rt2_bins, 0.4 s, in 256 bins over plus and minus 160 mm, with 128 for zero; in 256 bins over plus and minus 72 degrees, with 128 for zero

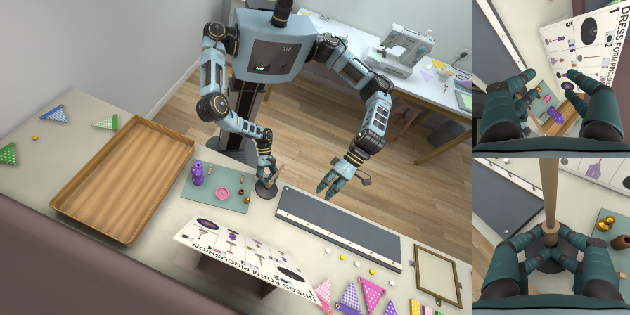R 498 7 51, 79 11 -60, 14 -99 0, 17, tips 19 -17 130, 19 17 130, -19 5 126, -19 -7 127. L 644 117 282, 43 -47 -77, 47 -61 64, 44, tips 18 30 131, 19 -31 131, -19 -30 131, -19 30 131. Base. Camera 865 -350 937, -49 21 -85, 14 98 16

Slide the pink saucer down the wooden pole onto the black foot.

0 128 126 129 128 128 136 172 128 118 129 128 135 128 128 142 131 128 115 132 128 128 128 128 128 128 153 128 128 128 128 128 128 128 128 128 128 128 128 128 128 128
